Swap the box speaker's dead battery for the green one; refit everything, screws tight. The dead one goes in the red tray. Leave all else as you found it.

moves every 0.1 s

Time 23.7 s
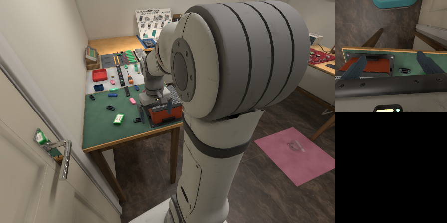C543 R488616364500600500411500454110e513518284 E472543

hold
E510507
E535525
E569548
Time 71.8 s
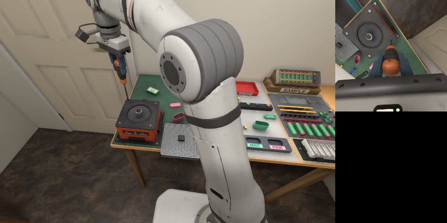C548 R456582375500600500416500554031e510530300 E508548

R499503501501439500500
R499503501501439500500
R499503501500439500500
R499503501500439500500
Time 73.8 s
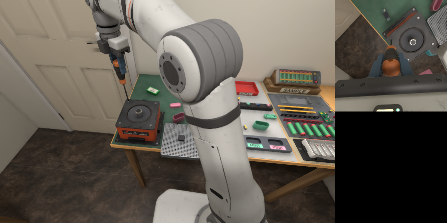C548 R456581374500600500576500435031e510530299 E508548

R500494500500523500500
R500497500500545501500
R500499500500557501500
R500499500500560500500
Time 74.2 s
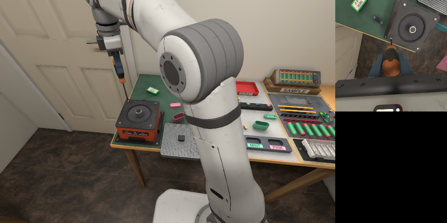C548 R456580374499600500523500403031e510530299 E508548

R500499500500560500500
R500500500500560500500
R500500500499560500500
R500500500499560500500
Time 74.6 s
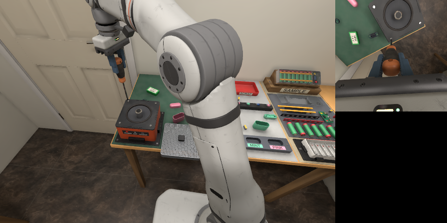C548 R455580375500600500441500419031e509530300 E508548

R500500500500560500500
R501499500500560500500
R501499500500560500500
R501500500500560500500
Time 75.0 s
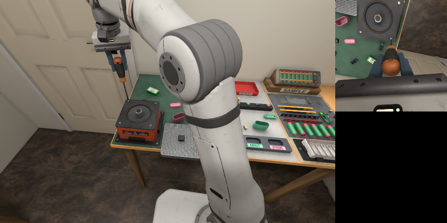C548 R456580375500600500400500492031e509530300 E508548

R500500500500559500500
R500499499500559500500
R500500500500560500500
R500500500500560500500
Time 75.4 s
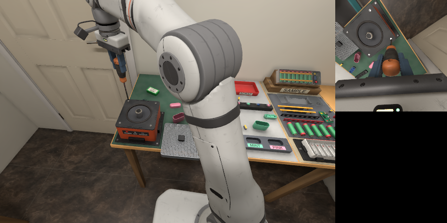C548 R456580375500600500421500562031e509530300 E508548

R500499499500560501500
R500499499500560501500
R500499499500560500500
R500500500500560500500
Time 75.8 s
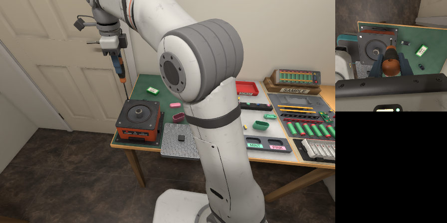C548 R456580374500600500506500600031e510530299 E508548

R500500500500560500500
R500500500500556500500
R500504500500536500500
R500508500500510500500
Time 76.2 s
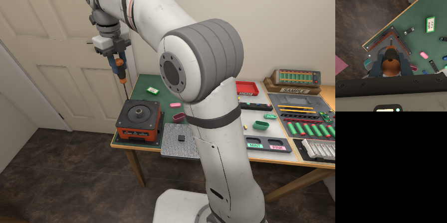C548 R456581374500600500563500578031e510530299 E508548

R500506500500479500500
R500503500500455500500
R500503500500442500500
R500503500500439500500
